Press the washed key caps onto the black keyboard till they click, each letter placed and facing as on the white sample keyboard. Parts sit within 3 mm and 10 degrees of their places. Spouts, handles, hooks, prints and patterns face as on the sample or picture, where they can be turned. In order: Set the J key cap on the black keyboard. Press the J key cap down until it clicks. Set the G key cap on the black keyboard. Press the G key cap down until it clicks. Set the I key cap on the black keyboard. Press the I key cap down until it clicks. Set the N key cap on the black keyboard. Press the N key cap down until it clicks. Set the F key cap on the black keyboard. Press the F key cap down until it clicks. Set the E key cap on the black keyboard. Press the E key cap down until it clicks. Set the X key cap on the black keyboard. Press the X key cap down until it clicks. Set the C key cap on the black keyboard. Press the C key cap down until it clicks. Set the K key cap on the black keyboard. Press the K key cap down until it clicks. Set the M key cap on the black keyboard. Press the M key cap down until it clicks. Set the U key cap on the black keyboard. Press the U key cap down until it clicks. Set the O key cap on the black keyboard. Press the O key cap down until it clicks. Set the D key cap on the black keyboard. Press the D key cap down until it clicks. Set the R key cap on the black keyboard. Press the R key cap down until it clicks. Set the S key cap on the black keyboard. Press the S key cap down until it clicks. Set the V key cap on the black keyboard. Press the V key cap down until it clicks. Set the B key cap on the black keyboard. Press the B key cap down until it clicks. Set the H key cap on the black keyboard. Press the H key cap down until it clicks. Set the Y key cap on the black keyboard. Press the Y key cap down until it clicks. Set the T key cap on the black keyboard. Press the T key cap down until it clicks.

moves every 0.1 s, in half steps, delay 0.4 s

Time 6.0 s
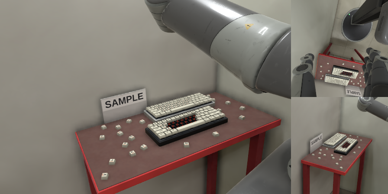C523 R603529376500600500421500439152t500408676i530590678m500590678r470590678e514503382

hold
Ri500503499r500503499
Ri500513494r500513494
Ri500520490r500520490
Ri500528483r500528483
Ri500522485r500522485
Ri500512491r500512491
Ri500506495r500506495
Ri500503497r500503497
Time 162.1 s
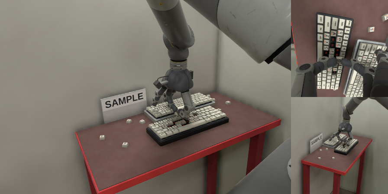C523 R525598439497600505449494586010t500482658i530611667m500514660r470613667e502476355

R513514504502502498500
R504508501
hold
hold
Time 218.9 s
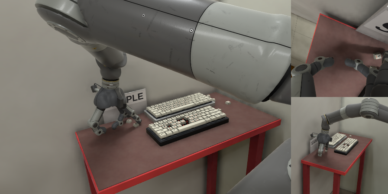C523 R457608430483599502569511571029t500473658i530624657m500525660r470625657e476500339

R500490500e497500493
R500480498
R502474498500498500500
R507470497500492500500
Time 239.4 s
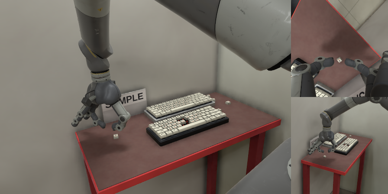C523 R460598419499600500407499537029t500473658i530625657m500525660r470623659e488477339

R506530513500470502500
R503532507500484502500
R500520502
R500510502
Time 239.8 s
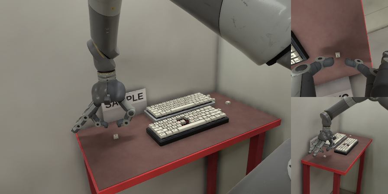C523 R463601424497600500401497490029t500473658i530625657m500525660r470623659e494477347

R500502500
hold
hold
hold
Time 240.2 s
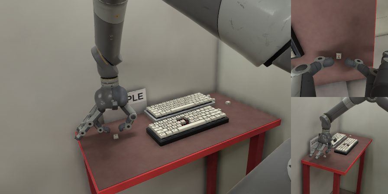C523 R463606426496600499402495479029t500473658i530625657m500525660r470623659e495480352

R500514500t500508500m500492500r500502498
R502528498t500511500m500488500
R502526498t500511500
R500514498t500500499i500499501m500498499r500502498
R500506498t500499499i500495504m500498498r500499501
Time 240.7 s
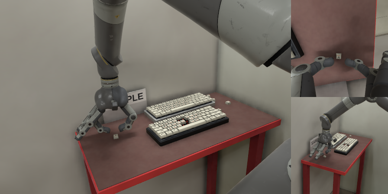C523 R463607426496600499402495479029t500473658i530625657m500525660r470623659e495480352

R500502500t500497500i500499500m500498499r500503498e493502495
Rt500499499i500497502m500496499r500500499
R500498500500498500500i500495504r500498501
Rt500501500i500503498m500501501r500503497
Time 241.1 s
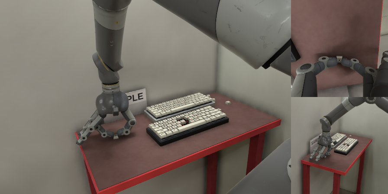C523 R463611426496600499402495480010t500482658i530624657m500515660r470622660e495482353

Rt500503500i500501500m500499500r500504496
Ri500497502r500504497
Ri500495504r500501499
Ri500496503m500498499r500500499
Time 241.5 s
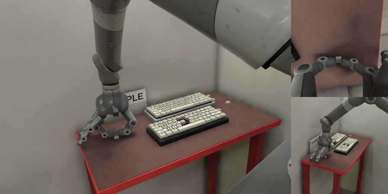C523 R463611425496600499402495479010t500480657i530620660m500512659r470618663e494482353

Ri500494504r500499501
R500498500i500494504
R500492500i500494504
R500486500
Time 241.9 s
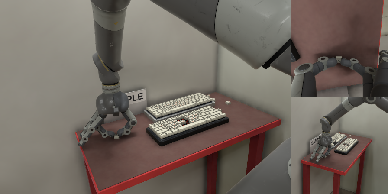C523 R463611426496600499402495479009t500481658i530618663m500513660r470618663e494482353

R504472501
R510460500
R531454499500496500500
R553454501500494500500
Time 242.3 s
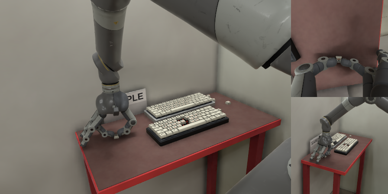C523 R463611426496600499402495479009t500481658i530612666m500513660r470616664e494482353

R575468503500492500500
R591486502500490500500
R599496504498490502500e545470512
R601498504498490502500
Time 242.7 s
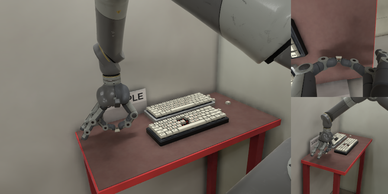C523 R466603425496600499403495477009t500481658i530611667m500513660r470617664e497476351

R601500504500490500500
R599500502500490500500
R599500502498488500500
R597500503498488500500
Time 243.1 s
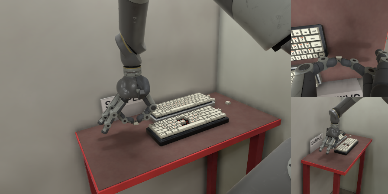C523 R485598426495600499405494471009t500481658i530611667m500513660r470617664e507468352

R589502504500492500500
R575508502500492500500e532496514
R553514501e518504513
R532518502500498500500e510508514
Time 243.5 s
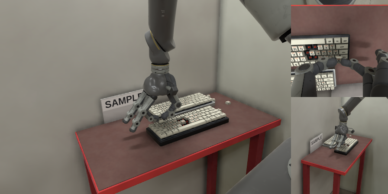C523 R508598427494600498408494462009t500481658i530611667m500513660r470617664e518463356

R514512501500498500500
R504506499
hold
R498502500
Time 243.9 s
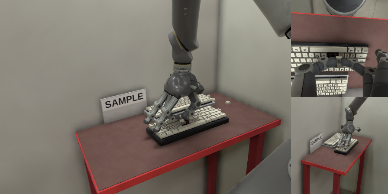C523 R524600427494600497410493457009t500481658i530611667m500513660r470617664e526461359

hold
hold
R498504500498500502500
R498508500497502504500
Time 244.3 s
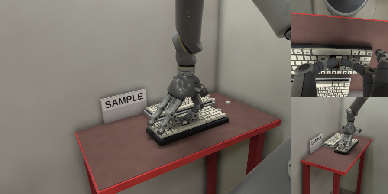C523 R526602427494600497410493456009t500481658i530611667m500513660r470617664e527462360

R500510502
R500506500
hold
R500500500
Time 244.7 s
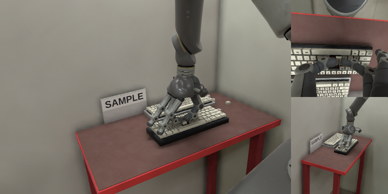C523 R526602427493600497410492456009t500481658i530611667m500513660r470617664e527463361

hold
hold
R500502500
Rt500501500m500499500
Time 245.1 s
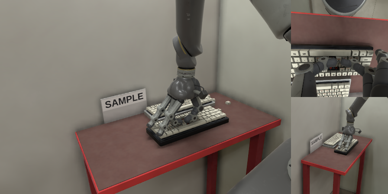C523 R525604427492600496410491457009t500481658i530611667m500513660r470617664e527463362

Rt500499500m500501500
Rt500497500m500502500
Rt500496500m500504500
R500498500t500491500i500506496m500511500r500503497
R500494500499500504500t500494500i500510493r500505495
R498490498497500508500i500511492
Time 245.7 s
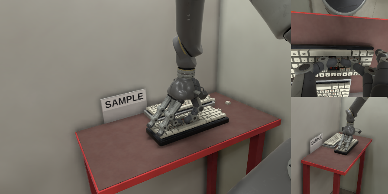C523 R525604427492600496410491457009t500481658i530611667m500513660r470617664e527464362

R498490498497500508500i500508494r500509492
R498494500497500506500i500504496r500508494
R500496500i500502498r500507494
Ri500503497
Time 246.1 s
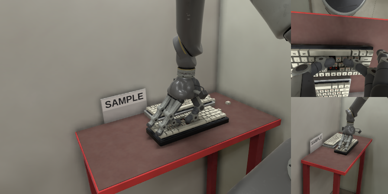C523 R525604427491600496410490457024t500474658i530616664m500522660r470617664e528463362

hold
Rr500501499
R498502500
R487502494
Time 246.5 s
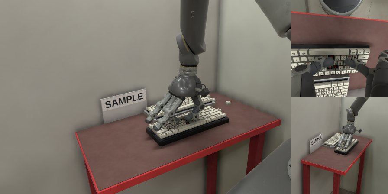C523 R525602427487599494411486457028t500473658i530621660m500524660r470623659e530463363

R474500487
R476500487
R485504491
R495512495500500502500
R498520498
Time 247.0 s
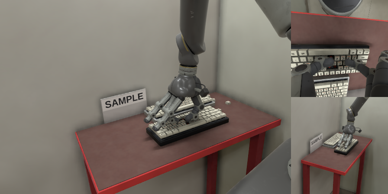C523 R524602427487599494411486458029t500473658i530622659m500524660r470625657e530463362

R500528498497500504500
R499536496497500506500
R497534493t500497504
R495534493t500495506
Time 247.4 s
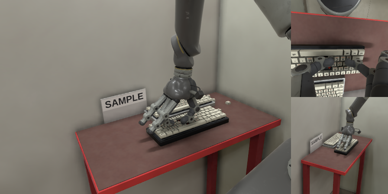C523 R520603425487599494411485457028t500473657i530622659m500524660r470625657e529462362

Rt500494507
Rt500493508
R495528493t500492509
R495508495493498505500t500492510
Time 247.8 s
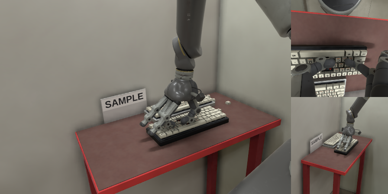C523 R521605425487599496411486457025t500476653i530622659m500524660r470625657e529463363

R494488497495500503500t500491510
R502478500497504504500t500491509
R517474505498508502500e507490493
R546478515500524498500t500501498e507492495
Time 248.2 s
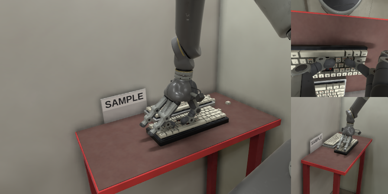C523 R521604425488599496411487457025t500476654i530622659m500524660r470625657e528463362

R571486521501540496500t500505495e508496501
R587494526501546494500t500505495
R592498529501548492500t500503497
R592500529500550490500
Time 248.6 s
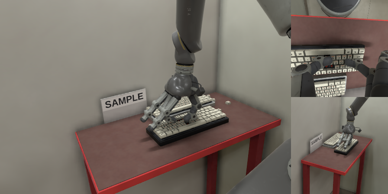C523 R523600426488599495408487462034t500467664i530622659m500524660r470625657e529461360

R590500529500550490500t500501499
R592500529500550490500
R592500529498550489500e493532529
R590502529498550489500
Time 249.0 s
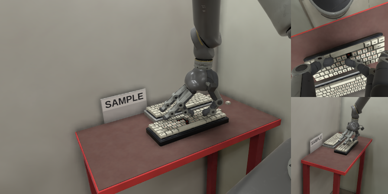C523 R542598432492600500400492497029t500472659i530622659m500524660r470625657e531461361

R590502531496550489500
R592500529496550491500
R590502529496548491500
R583510525495544493500
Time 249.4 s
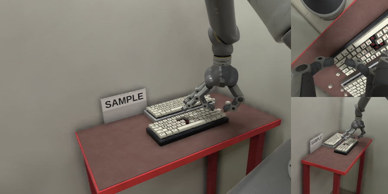C523 R563598438500600500407500536028t500473658i530622659m500524660r470625657e531466367

R569520523495536495500e516556544
R546528515497524495500e510546532
R521532508500512498500e507530520
R508522501e502516511
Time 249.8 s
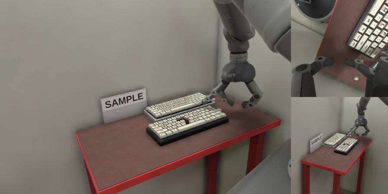C523 R583599444505600495427507568028t500473658i530623659m500524660r470625657e533476376

R504510499500500498500e499506504
R500502500
hold
hold
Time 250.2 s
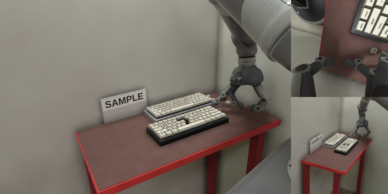C523 R591605447506599492439510578028t500473658i530623659m500524660r470625657e537486384

hold
R498508500
R498514500
R498516500
R500514500
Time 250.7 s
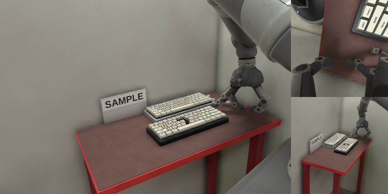C523 R592605447507599492439511578028t500473658i530623659m500524660r470625657e537487384

R503508496
R506502491
R511500484
R516500479
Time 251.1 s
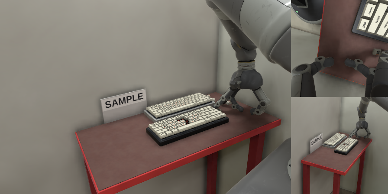C523 R591608447507599492439511578028t500473658i530623659m500524660r470625657e537488385

R518500479
R516498481
R511498486
R506500491
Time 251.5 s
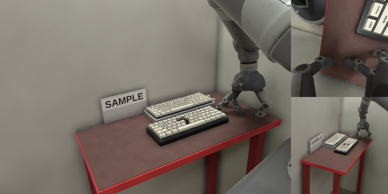C523 R593609444507599492439511578028t500473658i530623659m500524660r470625657e537487385

R503500496
hold
hold
hold
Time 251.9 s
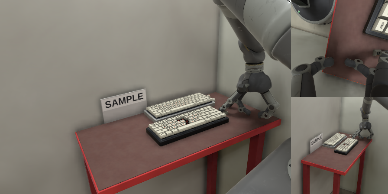C523 R596609441507599492439511578028t500473658i530623659m500524660r470625657e539485384

R500492500
R500482500
R498472500500502500500
R494466499500508502500
R477464502502530502500e478492488
R462466505502552500500e461502489
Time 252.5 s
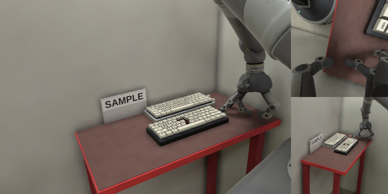C523 R596608441507599492439511578028t500473658i530623659m500524660r470625657e539484383

R450480505502564500500e457508492
R448494505502568500500e456514494
R452500505504570501500e456520494
R454500506504570501500e458522494
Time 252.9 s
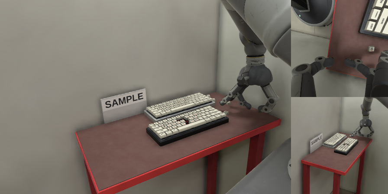C523 R595601441505600492447510584028t500473658i530623659m500524660r470625657e537481381

R462500507504570501500e462522497
R470500511504572501500e465526500
R479500513502572500500e469530501
R487500514502570498500
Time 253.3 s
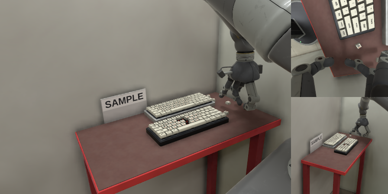C523 R583598442501600493496507600028t500473658i530623659m500524660r470625657e527484379

R493500517504570499500
R497500518504572499500
R499500516503572496500e477542506
R499500516501570496500e477544506
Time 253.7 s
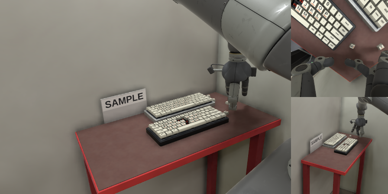C523 R576598444498600496549505587028t500473658i530623659m500524660r470625657e518490379

R497500518501570496500e480544507
R499500518503572496500e484544507
R499502516501570496500e487542506
R499502518500570498500e491542506
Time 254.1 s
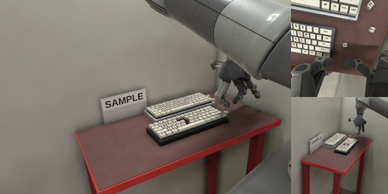C523 R576598448498600499588502548028t500473658i530623659m500524660r470625657e513498380

R499502518500572498500e494548509
R499506518499570496500
R499514516499564496500
R499522514500556498500
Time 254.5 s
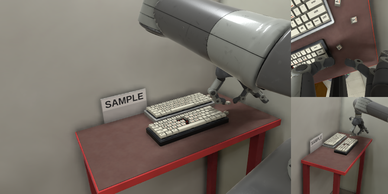C523 R575598452501600499600499495028t500473658i530623659m500524660r470625657e509508381

R501532508500536500500
R499534504500518500500
R500522502500508500500
R500510500
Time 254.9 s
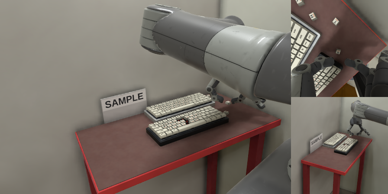C523 R575600456503600498584496445028t500473658i530623659m500524660r470625657e509518383

hold
hold
hold
R502514500t500508500i500502498m500492500
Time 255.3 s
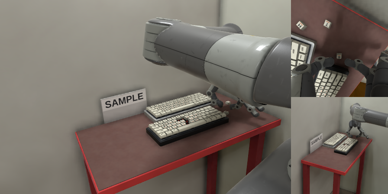C523 R575606457503600496572495430028t500473658i530623659m500524660r470625657e510524384

R502528500t500512500m500489500e498524500
R502526500t500501500m500499500
R500514500t500501499i500500499m500498499r500496503
Rt500500499i500503497m500497500r500499500
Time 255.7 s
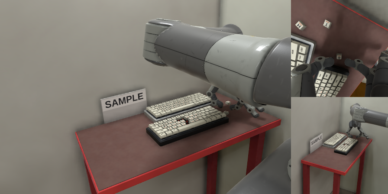C523 R575607457503600497572496430028t500473658i530623659m500524660r470625657e510524384

R500502500500502500500t500503500r500501499
R500500500t500504500m500496501
Rt500505500
Rt500500499m500499500
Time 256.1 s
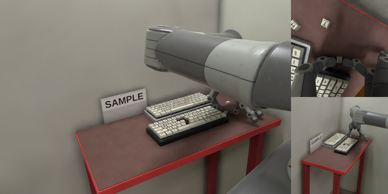C523 R575611457503600497572496430016t500479658i530620661m500518659r470622659e510528385

Rt500500499i500502499m500497498r500495504
Ri500499500r500493506
Rt500502499i500498502m500496498r500493506
Ri500494504m500497499r500493505
